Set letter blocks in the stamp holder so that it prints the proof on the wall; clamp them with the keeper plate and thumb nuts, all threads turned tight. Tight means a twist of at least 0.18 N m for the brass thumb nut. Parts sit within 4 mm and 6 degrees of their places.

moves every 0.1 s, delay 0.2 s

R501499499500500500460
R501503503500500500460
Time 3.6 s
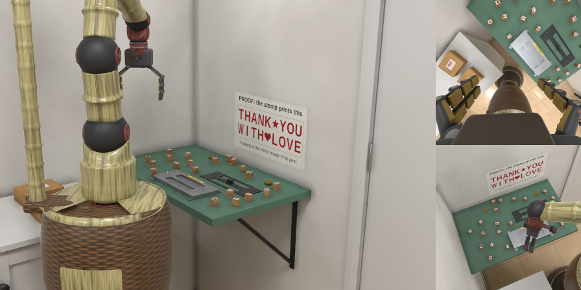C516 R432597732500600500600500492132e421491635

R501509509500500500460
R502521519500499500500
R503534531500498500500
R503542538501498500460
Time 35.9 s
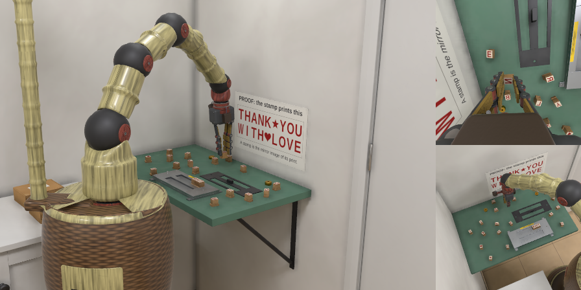C516 R506659783506600505415508449021e461534703

R467498449499498501500
R467498449499498501500
R467498448499497501500
R468498450499497501500
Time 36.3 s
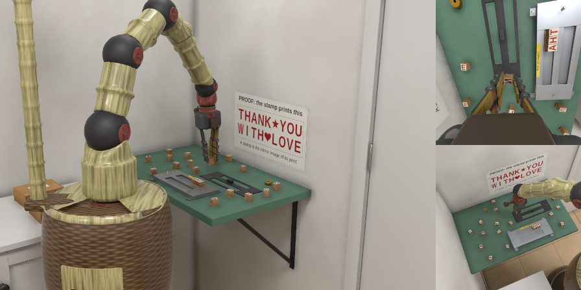C516 R494659765506600506416508446021e453521691

R472499457498497500500
R478500466
R485502478499499501500
R492504488
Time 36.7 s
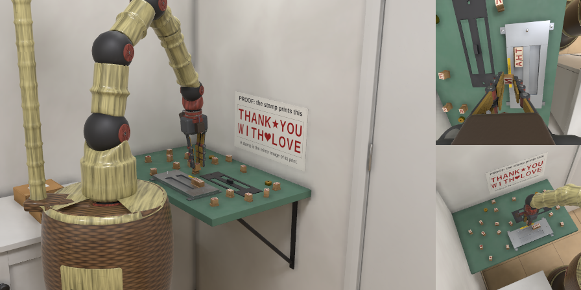C516 R481659745505600505419508442021e446512679

R497505494
R499504498
R500502499
hold
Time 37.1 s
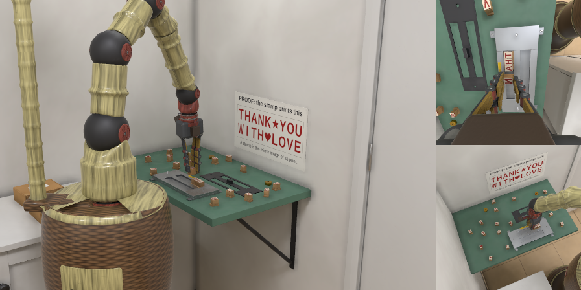C516 R477661739504600504419506441021e444511677

hold
hold
R499499499
hold
hold
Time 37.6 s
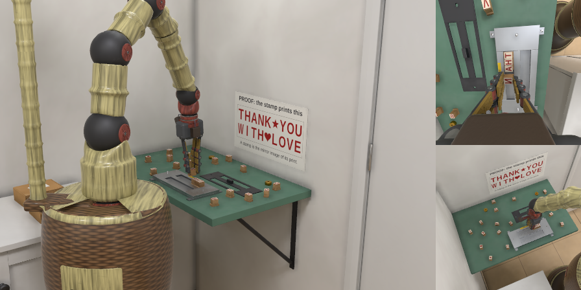C516 R477662739504600505419506442021e445511677

hold
R500504499
R500511499
R500514498
R501513498
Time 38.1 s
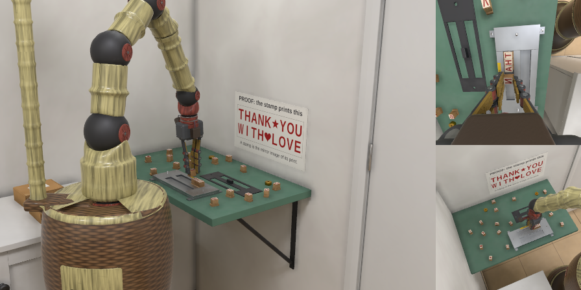C516 R477663739504600504419506442021e445512677

R501509498
R500507497
R499504497
R499502498
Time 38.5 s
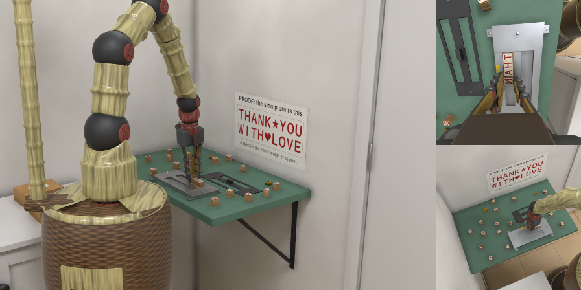C516 R477669739504600504419506442021e447515681

hold
R499499500
hold
hold
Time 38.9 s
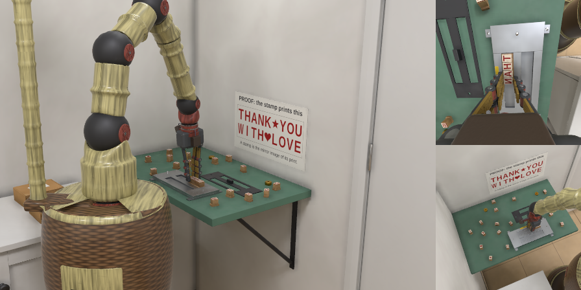C516 R477670738504600505419506442021e447516681

hold
R500499499500500500513
hold
hold
hold
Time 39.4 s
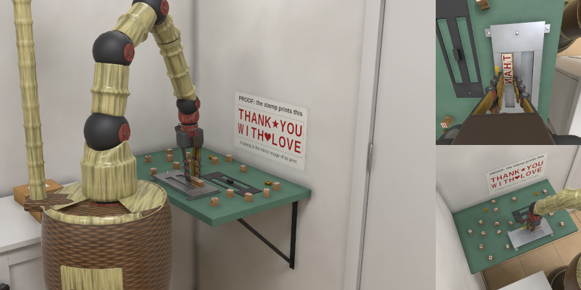C516 R477670738504600504419506441021e447516681

hold
hold
hold
hold
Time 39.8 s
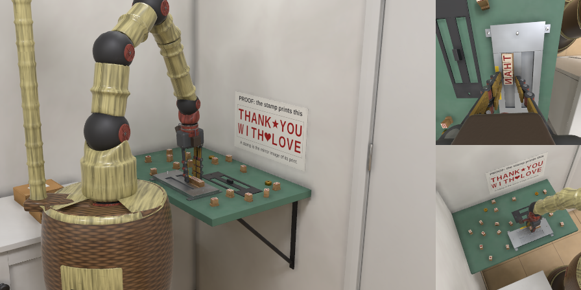C516 R477670738504600504419506441035e447516682

R499489499
R499479500
R496475508500498500500
R492481518499496500500
R486488537499493500500
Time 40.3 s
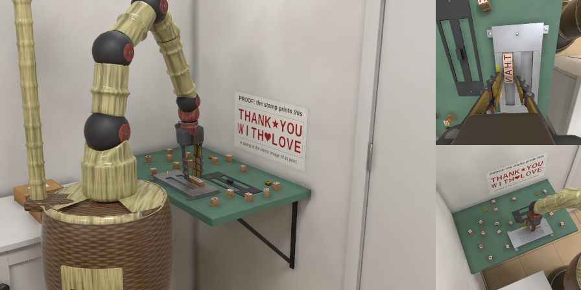C516 R477666739504600505419506441035e446514679

R481494552499491500500
R478498559499489501500
R478498559499489501500
R478498558499489501500
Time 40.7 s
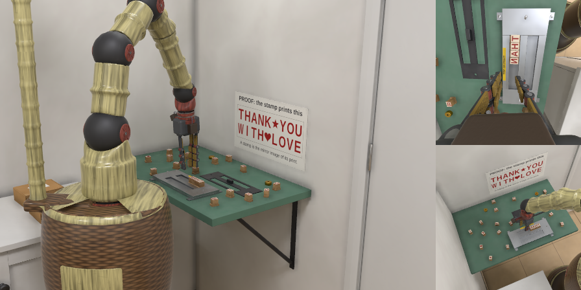C516 R472661752504600504425505435035e443515685

R478498557500489501500
R478499558500489501500
R478499558500489501500
R478499559500489501500
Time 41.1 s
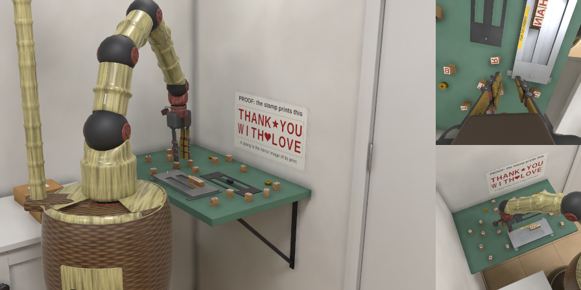C516 R465661774503600501434503425035e440524699

R479499556500489502500
R482500548500490502500
R487501537501493501500
R491504524501496501500
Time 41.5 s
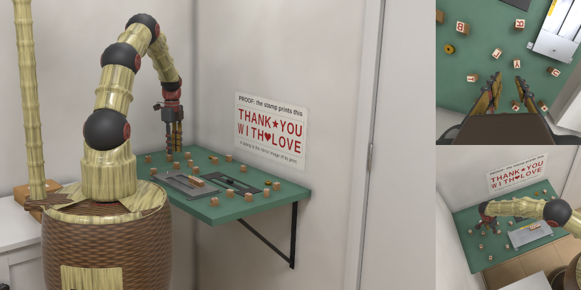C516 R455661802501600500449500414035e437537714

R495506513501497500500
R499508504
R500508500
R501505499
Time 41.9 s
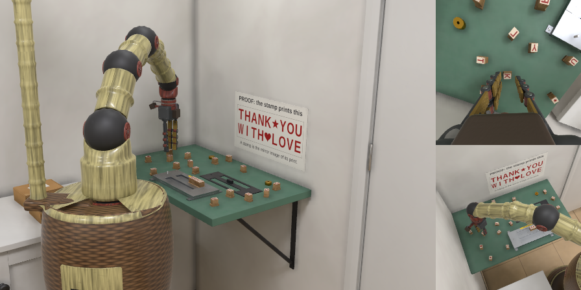C516 R451663813500600499455499411035e435546721

R501502499
hold
R500499498
hold
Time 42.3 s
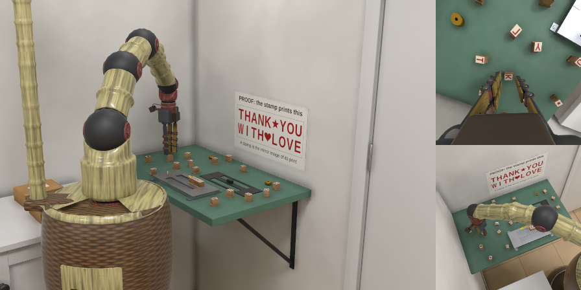C516 R451666814501600500456500410035e435548722

hold
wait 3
R502498498
hold
hold
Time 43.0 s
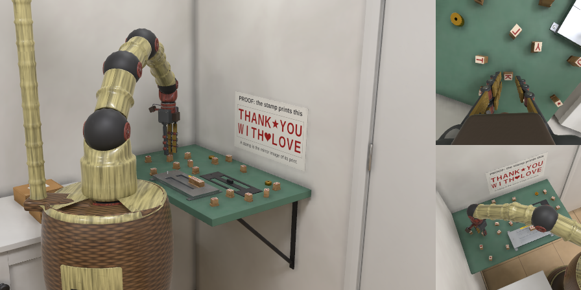C516 R450666814501600500456500410035e435548722

hold
R501505499500502500500
R501511498500504500500
R501513498500504501500
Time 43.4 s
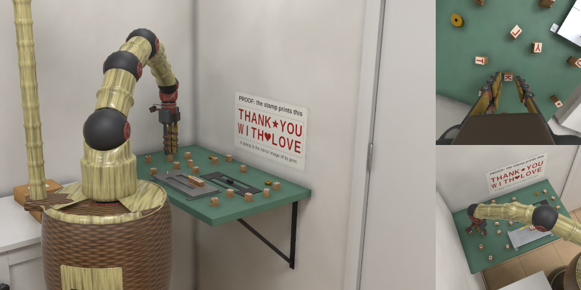C516 R451666814500600500456500410035e435547722

R501508498
R501503498
hold
hold
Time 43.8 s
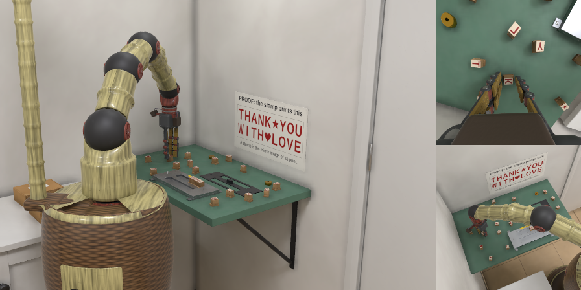C516 R451671813500600500452499412035e436550723

R500498499501500499476
hold
R500498499500500500500
hold
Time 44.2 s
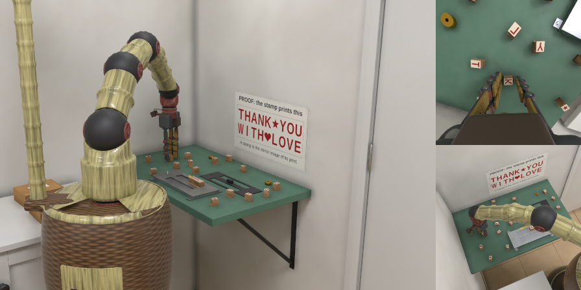C516 R451671813500600500452501412035e436550723

hold
hold
hold
hold
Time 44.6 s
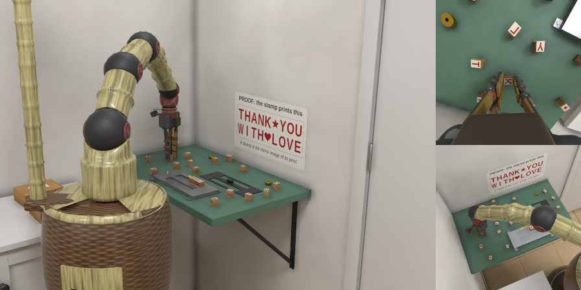C516 R451671813500600500452500412022e436550723

hold
hold
hold
hold
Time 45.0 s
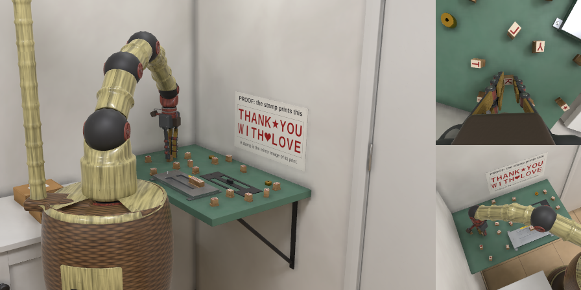C516 R451671813500600500452500412021e436550723

R500485499
R501472498
R504466491500502500500
R507473479500504500500
R512483463500506500500
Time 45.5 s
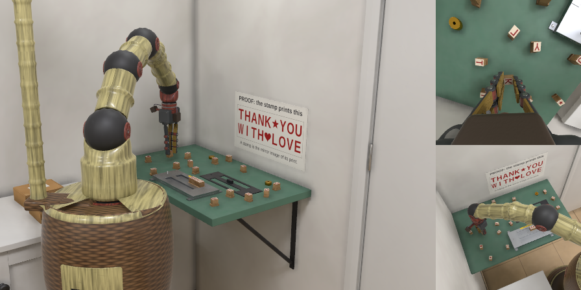C516 R451665813500600501452501412021e436547721

R517489451500508500500
R519495443499510500500
R520497443499510500500
R519499443499510500500
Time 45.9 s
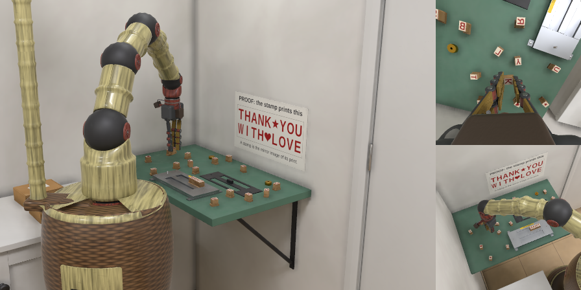C516 R457659797500600501443501418021e437534712

R520499444499510500500
R519498444499510500500
R519498443499510500500
R519498443499510500500
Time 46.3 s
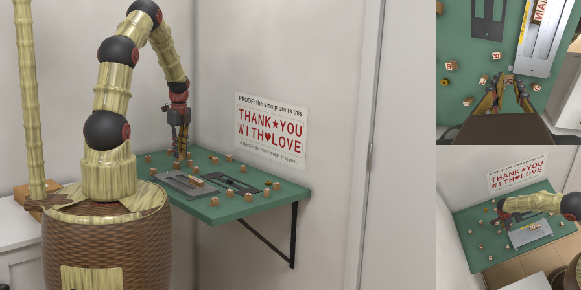C516 R463659777500600501433501425021e441523698

R519498444499510500500
R516499452498508500500
R513500462499506500500
R508502476499504499500
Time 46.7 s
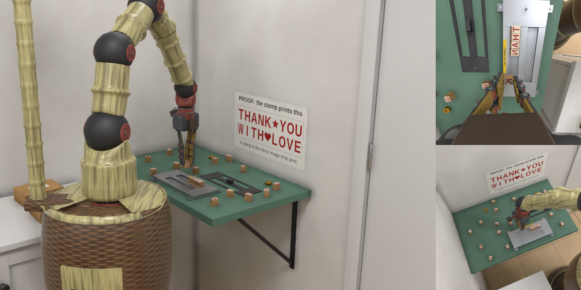C516 R472659751500600501422501437021e443515685

R504503487499503499500
R501504494
R500504498
R500502499
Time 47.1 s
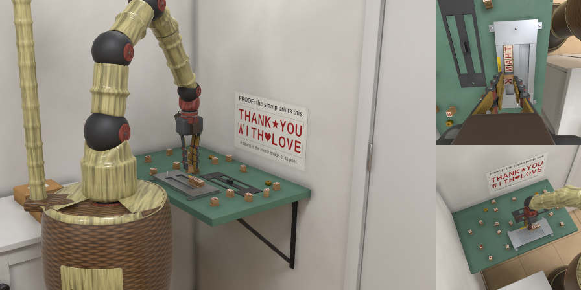C516 R475660742500600500419500441021e445513680

R499500499
hold
R499499499
hold
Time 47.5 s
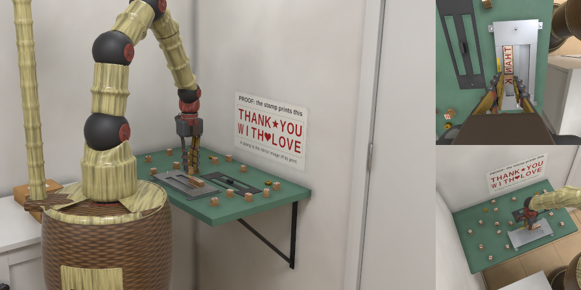C516 R475661742500600500419500441021e445513680

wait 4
R499498499
hold
hold
R499505499
R499511499
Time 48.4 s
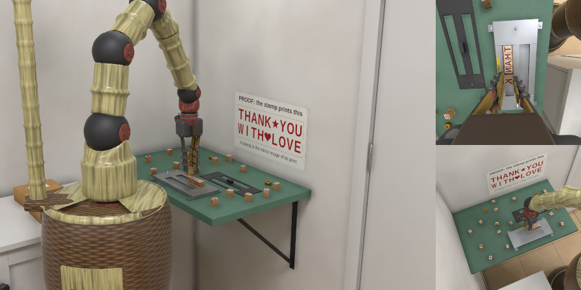C516 R475661742500600500419500441021e445513680

R499514498
R500511499
R500509498
R500507497
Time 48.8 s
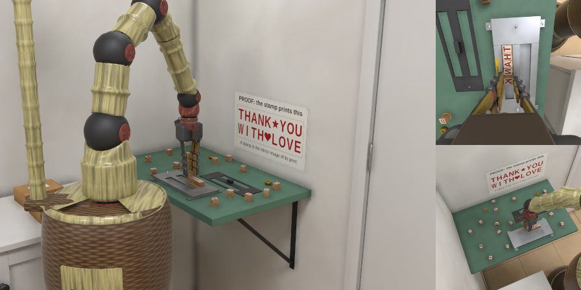C516 R475666742500600500419500441021e446516683

R500504497
R500502497
hold
hold
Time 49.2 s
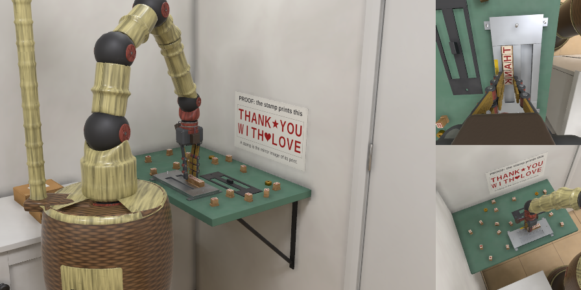C516 R475669742500600500419500441021e447517684

hold
R499499499500500500513
hold
hold
hold
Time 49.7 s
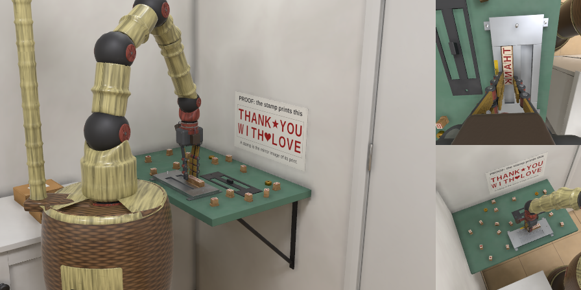C516 R475670742500600500419500441021e447517684

hold
hold
hold
hold
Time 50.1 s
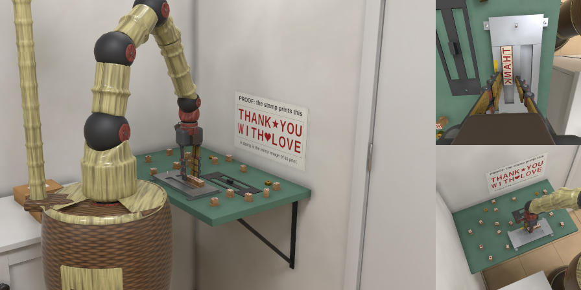C516 R475670741500600500419500441034e447518684

R500488499
R499479500500498500500
R492476505500490500500
R483482511500480500500
R469488524500463500500
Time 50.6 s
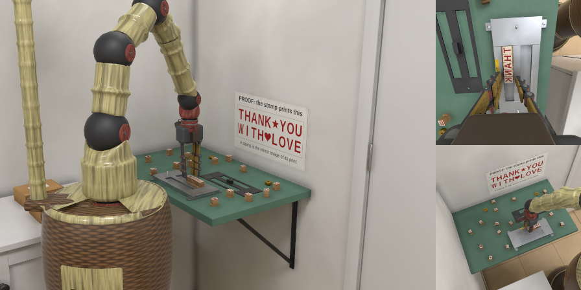C516 R475667742500600500419500441034e446515682

R458494533500448501500
R451498537500440501500
R450499537500439501500
R450498536500439501500
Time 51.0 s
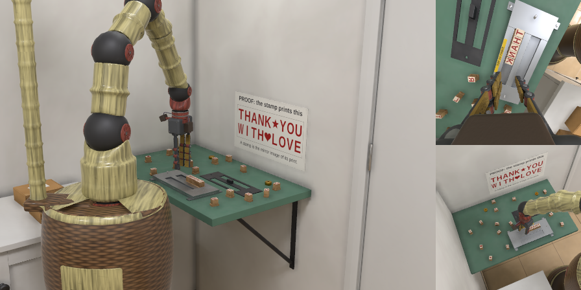C516 R464661751500600500456500410034e440514685

R451498536501439501500
R452499536501439501500
R452499536501439501500
R452499537501439501500
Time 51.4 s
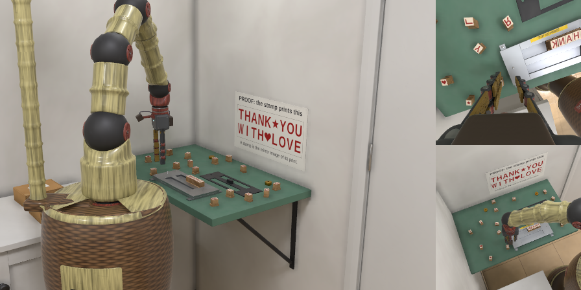C516 R446661765500600499530499405034e431518693

R453499536500440501500
R459500531500448501500
R468501524501459501500
R481504515501474501500
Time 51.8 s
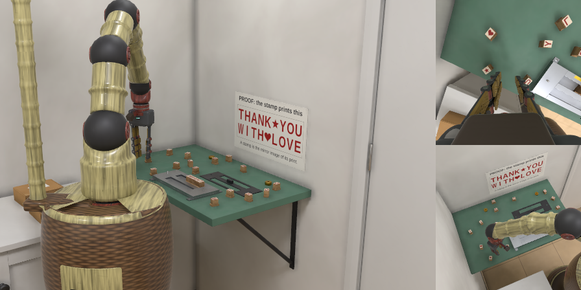C516 R426661780501600500592499462034e422524702

R490507508501485501500
R497509502
R499508500501498501500
R501505499
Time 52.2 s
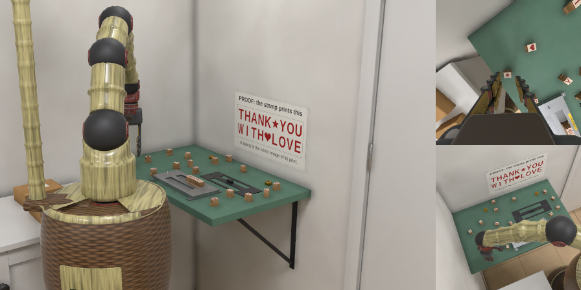C516 R415662790501600499599499512034e417529707

hold
R501499498
hold
hold
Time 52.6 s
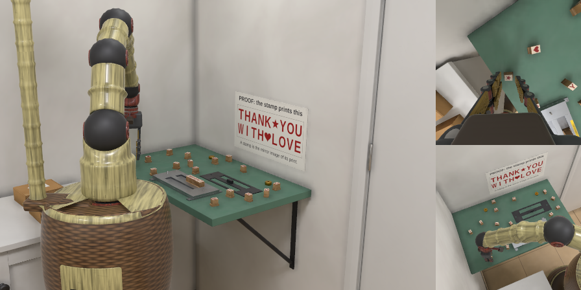C516 R414666790500600500599500516034e417531708

hold
hold
hold
R502498499
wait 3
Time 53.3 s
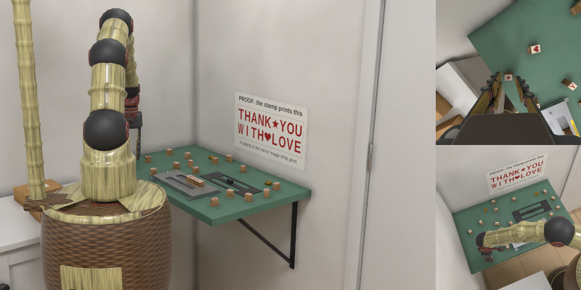C516 R414666790500600500599500516034e417531708

R501505500
R501511500
R502513500
R501509500500499500500
R501504499
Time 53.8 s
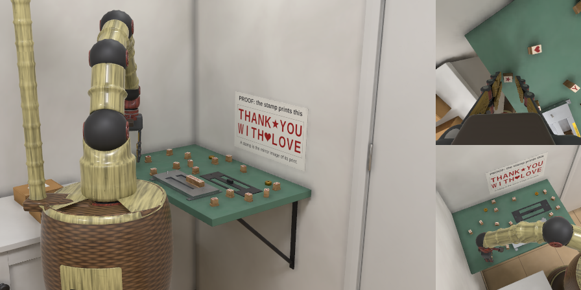C516 R414669790500600500599500516034e417532709

hold
hold
R501498499500500500476
R501498499
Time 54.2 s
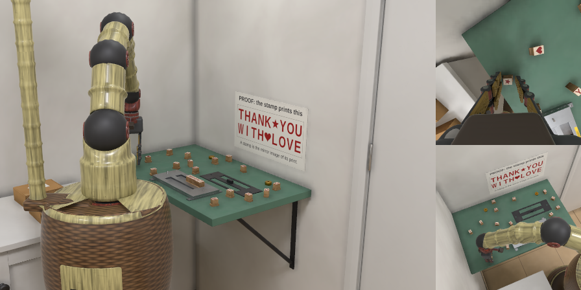C516 R414671791500600500599500517034e417534711

hold
hold
hold
hold
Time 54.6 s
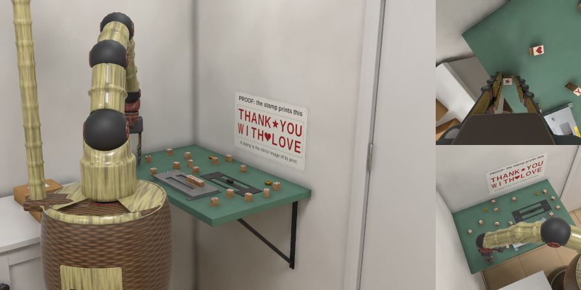C516 R414671791500600500599500517031e417534711

hold
hold
hold
hold
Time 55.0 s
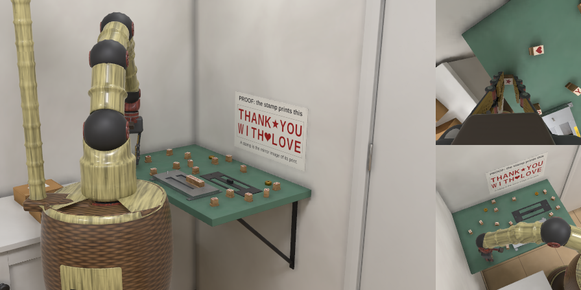C516 R414671791500600500599500517021e417534711

R501485499
R502472498
R508466494501499500500
R516473486500497500500
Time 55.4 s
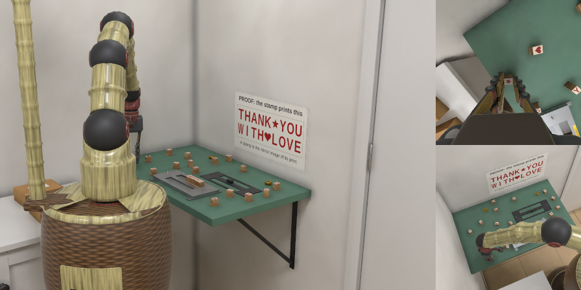C516 R414670790500600499599500517021e417533710

R529482477500494501500
R541490469499491500500
R547496465499489500500
R547497464499489500500
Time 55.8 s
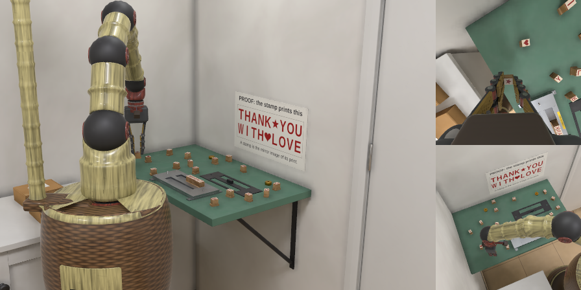C516 R422659784499600501597500523021e420525703

R546498464499489500500
R545498464500490499500
R546499464500490499500
R546499464500489499500
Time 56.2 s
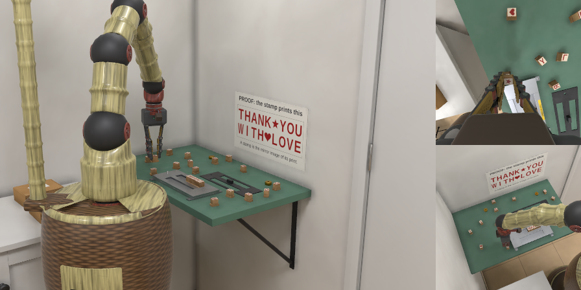C516 R441658769499600500593501538021e429519694

R546498464499489499500
R545499465499490499500
R539499470499491499500
R531500476499493499500
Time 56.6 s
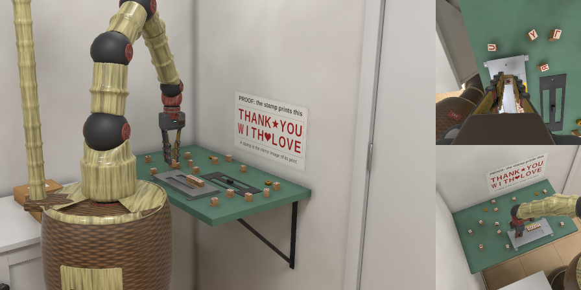C516 R460658755499600500586500551021e437515686

R520502485500495499500
R510504491
R503504496
R500503498
